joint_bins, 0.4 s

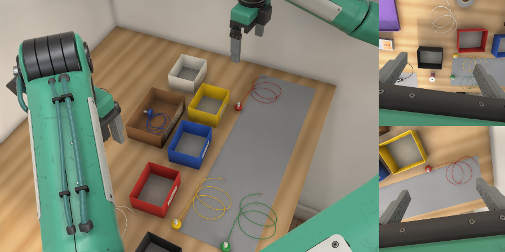R joints 16 10 -17 103 15 -114 20, 524 -199 966, 0 0 -100, 0 -100 0, 110. L joints 36 45 -41 105 57 -103 40, 546 301 1049, 0 0 -100, 0 -100 0, 110. Torso joints 855. Camera 190 512 1573, 39 -52 -76, -83 -56 -4

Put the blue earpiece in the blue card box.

134 140 118 131 145 127 142 255 128 128 128 128 128 129 128 255 121
